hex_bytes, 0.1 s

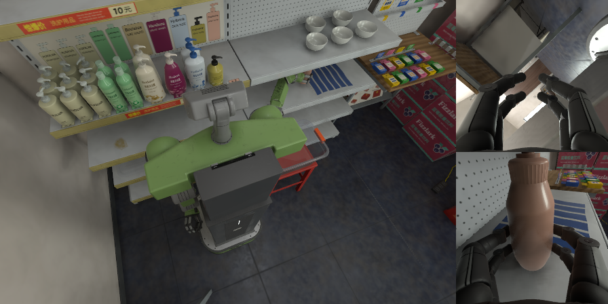R 534 1054 1179, 71 38 59, 64 0 -77, 60, tips 19 -38 146, 18 37 146, -18 40 146, -18 -41 146. L -209 1411 200, 21 19 -96, 65 71 28, 20, tips 18 18 146, 18 -18 147, -18 -18 147, -18 18 147. Base. Camera 1863, 0 88 47, 100 0 0

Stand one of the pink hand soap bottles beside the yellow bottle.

7CF88E739800800800A4F800800800800800800800800800800800800800800800800800800D8E800800800800800800800800800800800800800800800
